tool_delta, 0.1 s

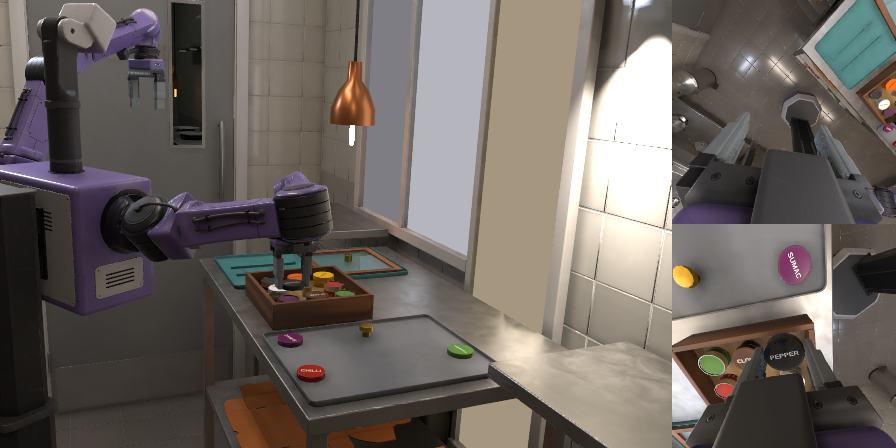R -82 457 1379, 1 100 -1, -92 0 -38, 54. L -528 89 1800, 0 100 0, 82 0 -57, 94. Base. Camera 561, 1 22 97, 100 -4 0

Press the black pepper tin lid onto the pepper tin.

R434502495500498500491 L500500500500500500500 B500500500
